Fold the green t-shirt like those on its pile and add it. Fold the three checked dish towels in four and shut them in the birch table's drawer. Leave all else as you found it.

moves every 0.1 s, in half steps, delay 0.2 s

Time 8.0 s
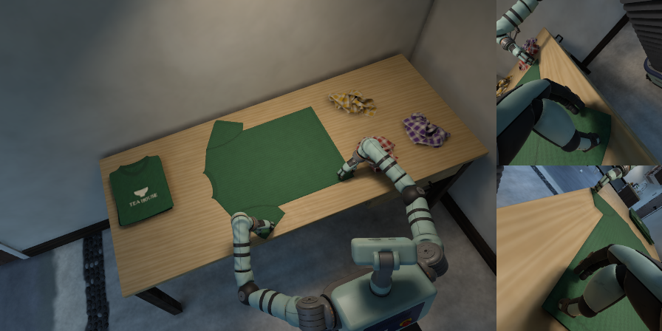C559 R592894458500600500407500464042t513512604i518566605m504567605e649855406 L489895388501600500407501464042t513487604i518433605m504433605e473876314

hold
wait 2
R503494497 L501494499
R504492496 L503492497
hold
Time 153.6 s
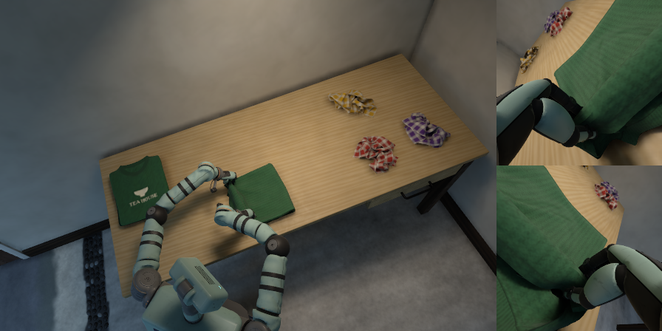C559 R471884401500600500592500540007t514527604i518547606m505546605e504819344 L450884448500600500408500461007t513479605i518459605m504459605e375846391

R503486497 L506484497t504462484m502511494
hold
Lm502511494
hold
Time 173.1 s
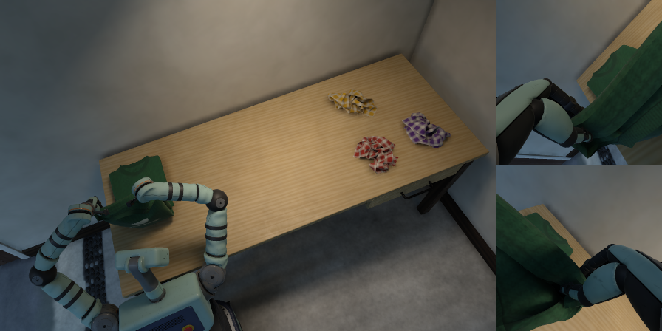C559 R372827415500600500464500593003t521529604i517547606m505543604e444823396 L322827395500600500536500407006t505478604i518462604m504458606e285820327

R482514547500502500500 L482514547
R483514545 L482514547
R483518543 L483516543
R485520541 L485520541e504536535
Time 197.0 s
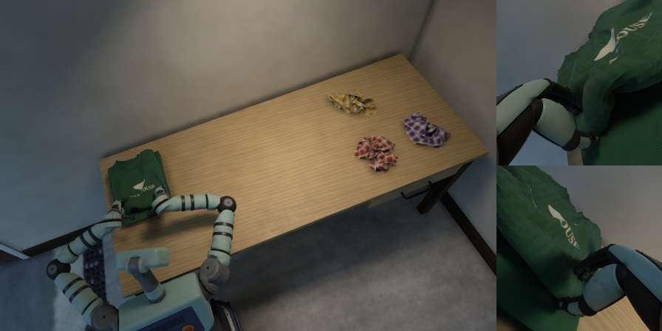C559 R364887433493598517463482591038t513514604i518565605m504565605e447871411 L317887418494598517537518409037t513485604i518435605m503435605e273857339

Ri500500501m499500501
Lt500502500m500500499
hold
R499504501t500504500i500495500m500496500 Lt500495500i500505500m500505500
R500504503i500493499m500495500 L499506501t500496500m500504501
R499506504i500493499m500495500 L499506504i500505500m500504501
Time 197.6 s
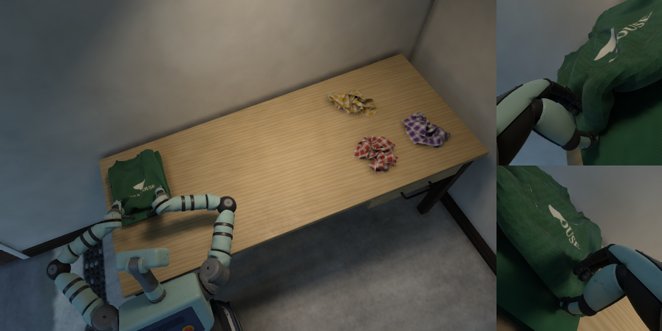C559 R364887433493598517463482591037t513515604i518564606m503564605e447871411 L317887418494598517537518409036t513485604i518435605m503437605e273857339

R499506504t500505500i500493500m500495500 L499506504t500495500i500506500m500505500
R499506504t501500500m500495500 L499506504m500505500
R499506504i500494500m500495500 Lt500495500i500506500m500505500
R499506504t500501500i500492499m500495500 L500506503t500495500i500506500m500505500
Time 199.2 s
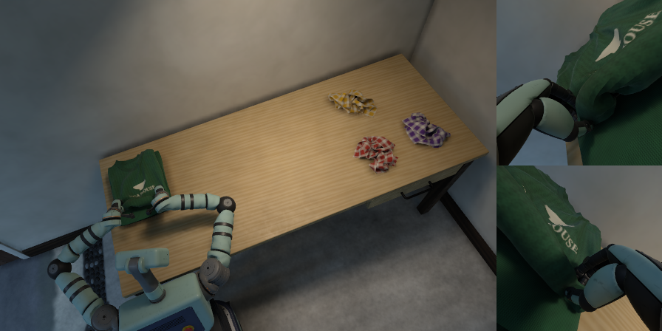C559 R363886435493598517463482591006t514529602i518547604m504548603e446871411 L316887420494598517537518409004t514469604i517449604m504454605e273858340

Rm501490497
R500510500t502524489i498478490
Rt503525488i498477489m500490496 Lt503472486
Rt503526488m500490496
Ri498477489m500490496
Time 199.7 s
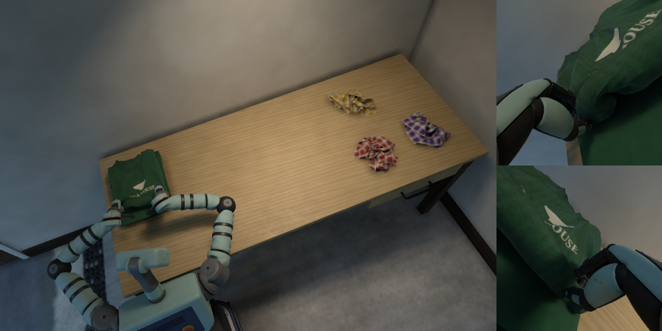C559 R363886436493598517463481591005t514528603i518545605m504547604e446871411 L316887420494598517537518409004t514468604i518450604m504454605e273858340

Rt503527488
Rm500489496
R501508499t503528487i498477488m501489495 L500502500500500500500
R503502497i498476488 L500496500501500501500
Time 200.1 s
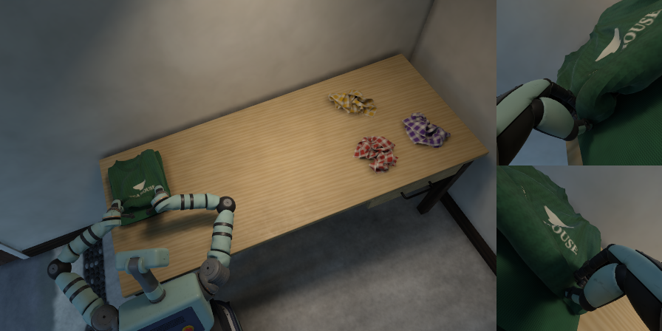C559 R363886436493598517463481591004t514528603i517544606m503546605e446871411 L316887420493598517537518409004t514468604i518450604m504454605e273858340

R504494499500500500500t503529487m501489495 L500488497
R504488496503500500500 L500482494501500501500i499515494
R507484493504500501500m499489495 L501480493504500501500m500512494
R507484493t503530486i497476487 L501482490t503472485
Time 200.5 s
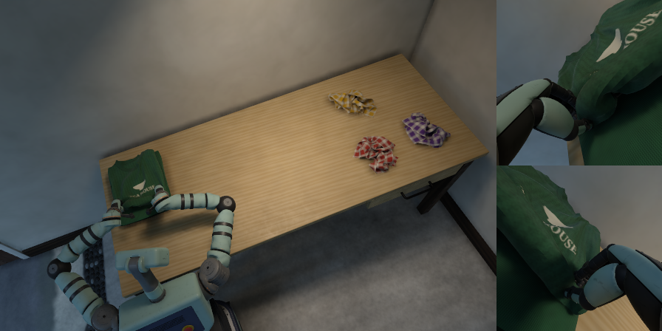C559 R364885436493598517463481591003t514528604i518543606m505544605e446870411 L315886420493598517537519409004t514468604i518450604m504453605e273857339

R507484493501500501500e500506500 L501484487503500500500
R507486490503498500500 L500488486503500500500
R508490489503500500500m498489494 L500490483501500501500i500515494
R510488487504500501500 L503488480503500503500
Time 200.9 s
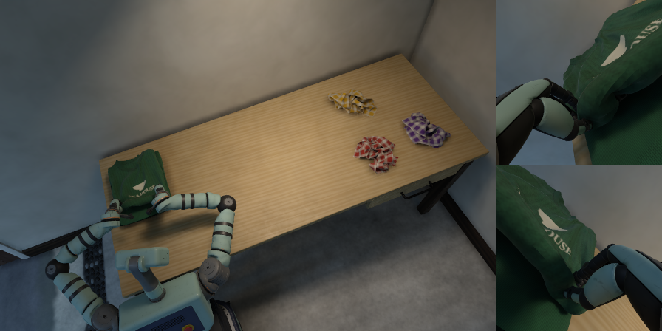C559 R365882434492598520463479590003t514527604i518543606m506544605e448869411 L315882418492598520537522410003t513468604i517450604m501454605e272855337

R510490484 L503488477
R513492482501500501500 L503492475503500500500t504471485i500516493m503512495
R510494484 L503494477
L501496487
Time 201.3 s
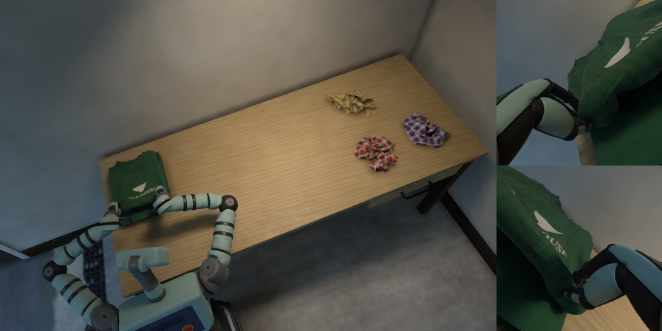C559 R367880432491597522463476590003t515527604i518543606m507543605e450868410 L315880414491597522536524410003t513468604i518450604m501454605e270854335

L501498496
R501498499 Lt502470484
hold
hold
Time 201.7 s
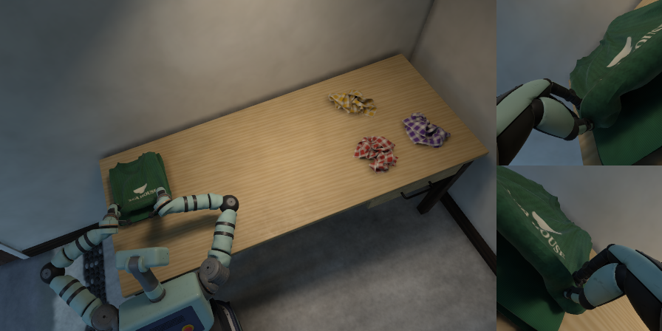C559 R368880431491597522464476590003t515527604i518543606m507543605e451868410 L316880412491597522536524410003t515469604i521451604m501456605e270853334

hold
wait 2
R501504496504500501500 L501502493503500503500
R503508491506500503500 L503508489506500503500
R503510491506500503500 L503512489506500503500
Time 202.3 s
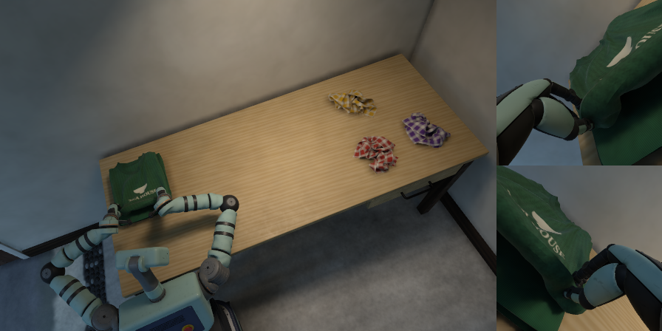C559 R368880431491597523464475590003t515527604i518543606m507543605e451868410 L316880412490597523536525410003t515469604i521451604m501456605e270853334

R503510494506500503500 L503510489506500503500m503512494
R503510494506500503500 L501510487504500501500
R503508491504500501500 L501510487504500501500
R501504493 L503506491
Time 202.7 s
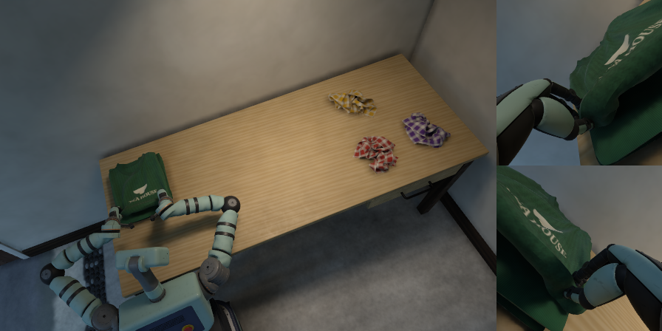C559 R368883430489596527464470589003t515527604i518543606m507543605e452870410 L316883409489596527536529411003t517469604i521451604m506455606e269855333

L501500496
hold
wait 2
R501498499501500501500
hold
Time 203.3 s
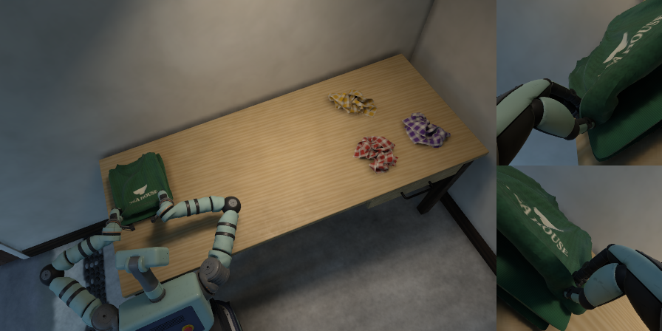C559 R368884429489595528464470588003t515527604i518543606m507543605e452871410 L316884409488595528536530412003t517469604i522451604m507455606e268856332

hold
R501498496t501522491i498485493m497495496 Lt498478490i496509496m497507495
Rt499503498i499505499m497508499 L501498496t496499498i496497500m497493499
Rt498488500i500519500m498517500 Lt496516500i498486501m498485499
Rt499484501i500520500m498518501 Lt496520501i498484501m499482500
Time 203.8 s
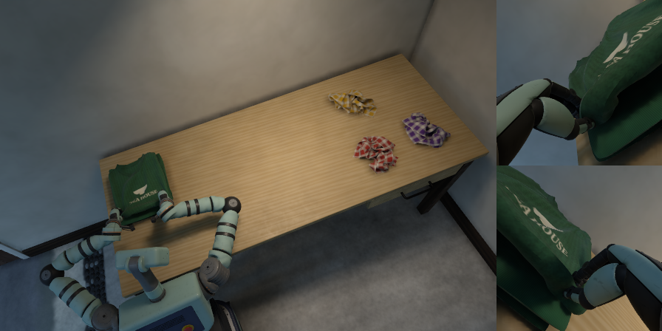C559 R369884429488595529464469588004t514528604i518544606m506544605e453871410 L316884409488595528536530412004t517469604i520450604m505454606e268856332

Rt499483500i500520498m498516500 Lt498520500i499485500m499484499
Rt500492500i500509499m499508500 Lt499509500i499494500m499492500
Rt500498500i500502500 Lt500502500i500499500
hold
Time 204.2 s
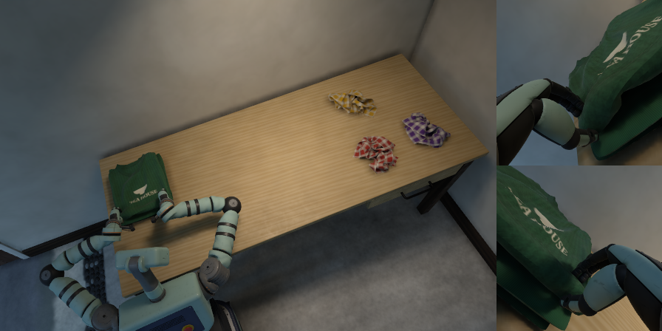C559 R369884429488595529464469588040t513513604i517566605m503564605e453871410 L316884409488595528536530412041t512488604i518433605m504435605e268856332

R501496496 Lt500498500i500501500
Rt500501500 L501496496
R503496494 L503496494
R501494493 L503494494
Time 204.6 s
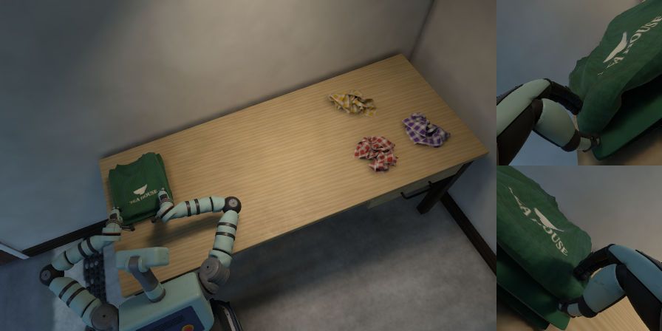C559 R369884429488595529464469588041t513512604i517566606m503566605e453871410 L316884408488595528536530412041t512487605i518434605m503434605e268856332

R501494493 L503494494
R501494493 L503494494
R503494494 L503494494
R503492494 L503492491
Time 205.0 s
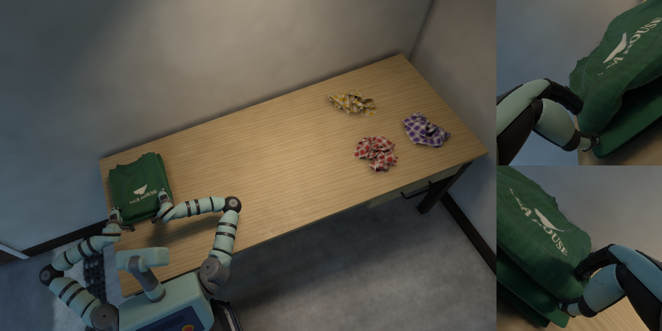C559 R369884428488595529464469588040t513513604i517566606m503566605e453870410 L317884408488595528536530412041t512487604i518434605m503434605e268855332

R501484493499500499500 L503484491
R503474491497500497500 L504476493499500499500
R503470491496500499500 L503472494496500499500
R501468493496500499500 L503468494494500497500
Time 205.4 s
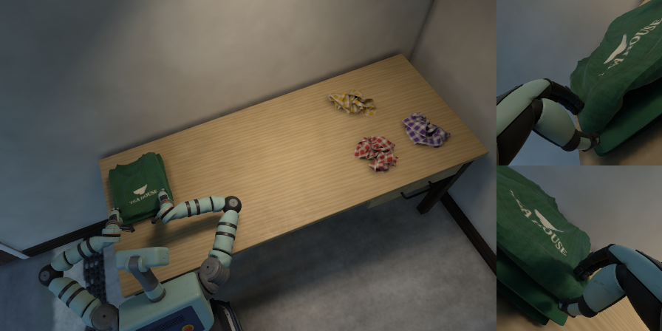C559 R369882427489595528464470588040t513513604i517566606m503566605e453868410 L317882407488595528536530412040t512487604i518434605m503434605e268853332

R497460503491500497500 L500458503490500496500
R492448514486500494500 L497446514486500494500
R487440518484500493500 L496442518484500493500
R487442516484500493500 L496444518484500493500
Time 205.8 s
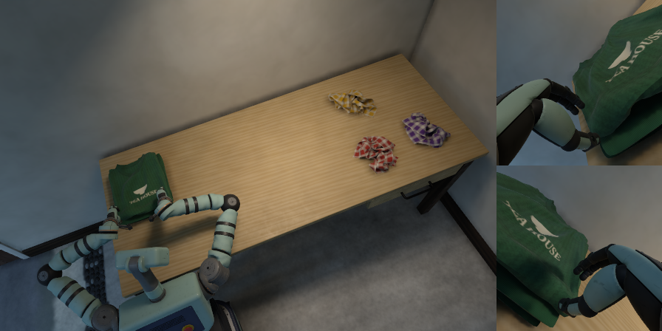C559 R369874428491597522464476590040t513513604i517566606m503566605e450862410 L317874407491597522537524410040t512487604i518434605m503434605e270848332

R492462509490500496500 L497462511
R499484501
R501494499 L500494497500500500500
hold
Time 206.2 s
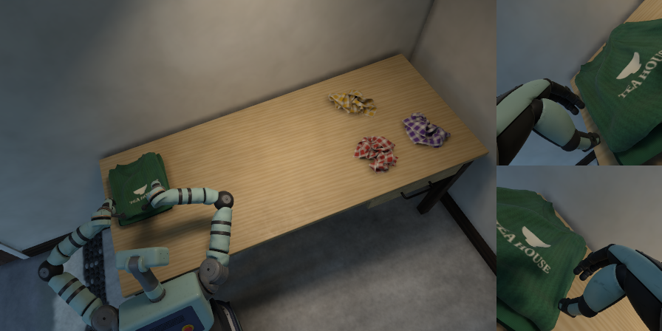C559 R367865430495599513463486592040t513513604i517566606m503566605e446856410 L316865410495599513537514408040t512487604i518434605m503434605e273844334

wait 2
L501498499
R500498497
R501500499 L501500499
hold
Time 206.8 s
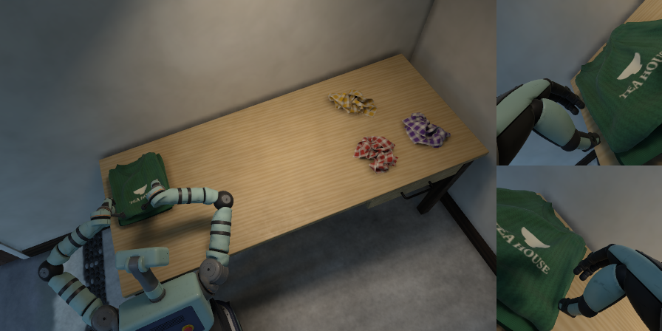C559 R367865431495599513463486592040t513513604i517566606m503566605e446856410 L316865410495599513537514408040t512487604i518434605m503434605e273844334

hold
R500496497
hold
R501490496 L500490497
R503476494e506472491 L503476494501500501500e506478494
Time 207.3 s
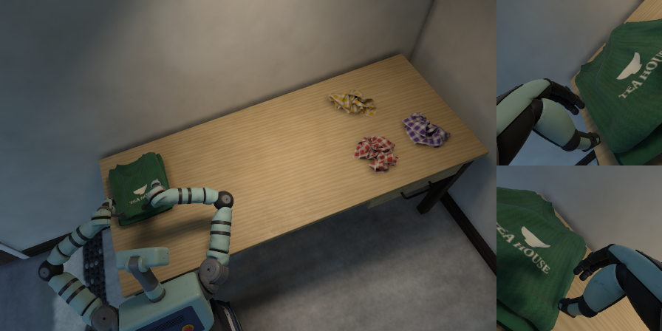C559 R367865431495599513463486592040t513513604i517566606m503566605e446856410 L317865410495599513537514408040t512487604i518434605m503434605e273845334

R501460493501500501500e514442480 L504458493e510456487
R504444490e514430474 L504444490e511446483
R504438493e508432474 L503440491e514446486
R500444497500500500500e503438477 L501446499501500501500e514450489
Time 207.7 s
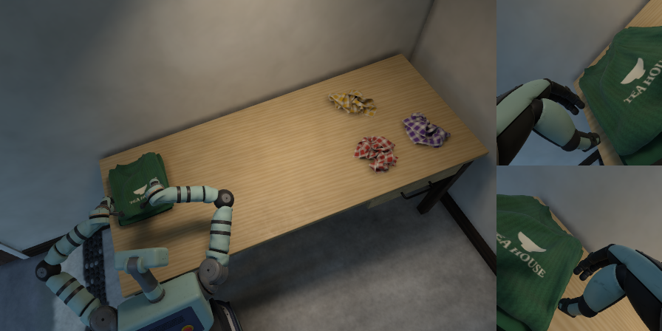C559 R368857430494599514463485592040t513513604i517566606m503566605e449844406 L317857409494599514537515408040t512487604i518434605m503434605e275835331

R499454501e503446480 L499454501e515456490
R500460500e504452482 L499462501e510458490
R499462499e501458484 L500462500e514462491
R499462499e498458484 L501460499e513464493
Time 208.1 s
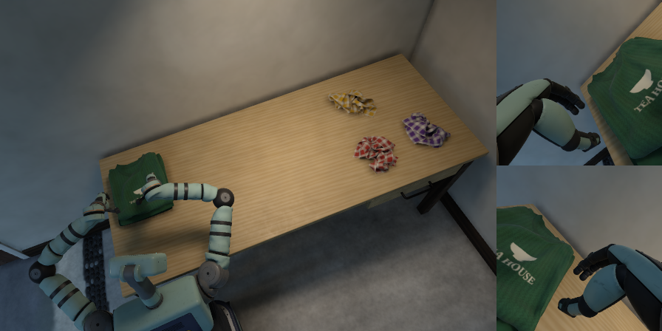C559 R368846430494599514463485592040t513513604i517566606m503566605e450830400 L317846409494599514537516408040t512487604i518434605m503434605e278823328

R501462499e500458483 L499460499e513464493
R500460500e498456484 L500462500499500499500e513464493
R499470501e496466487 L500472500e511472497
R500484503499500499500e497474489 L499484501499500499500e508480497
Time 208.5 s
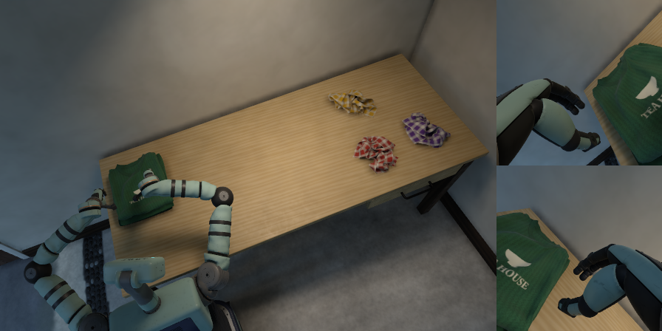C559 R367838430494599514463485592040t513513604i517566606m503566605e450819397 L317838409494599514537515408040t512487604i518434605m503434605e281814326

R500494503e499486493 L499494504
L499500501
hold
hold
